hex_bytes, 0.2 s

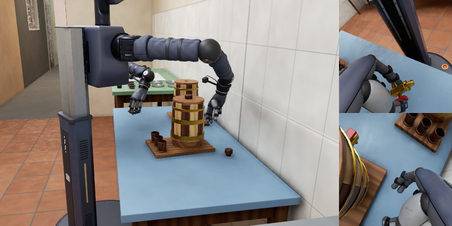R 223 438 1444, -7 89 -46, -26 43 87, 56, tips 15 11 124, 24 82 125, 6 82 125, -10 40 66, -22 39 60. L -199 464 1679, -16 99 6, 35 0 94, 35, tips 15 -18 125, 21 -59 126, 4 -76 125, -12 -52 120, -28 -62 109. Base. Camera 559, 0 27 96, 100 -2 0

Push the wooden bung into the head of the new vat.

79B5DB9A166E7876F66A5800800800800800800800800800800800800800800800800800800800800800CA2800800800800800800800800800800800800800800800800800800
